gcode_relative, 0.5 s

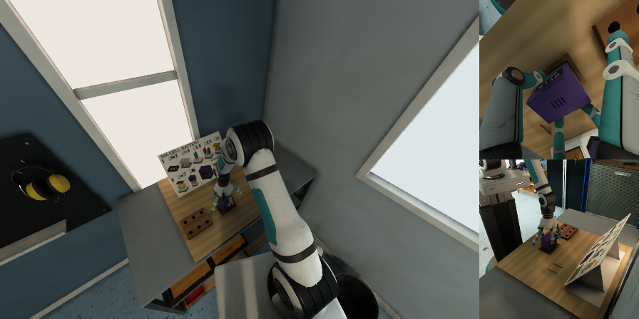R 553 129 896, -1 1 -100, 92 40 -1, 77, tips 0 -46 146, 104 -34 137, 27 38 146, -27 38 146, -106 -34 135. Base. Camera 23 169 1739, 69 -17 -70, -23 -97 0

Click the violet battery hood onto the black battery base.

G91 G1 X-19.2 Y-0.5 Z68.0 A-0.3 B-0.2 C0.0 S76.2
M100 (index) 5.4 -1.1 -4.3
M100 (little) -1.7 -0.9 -1.9
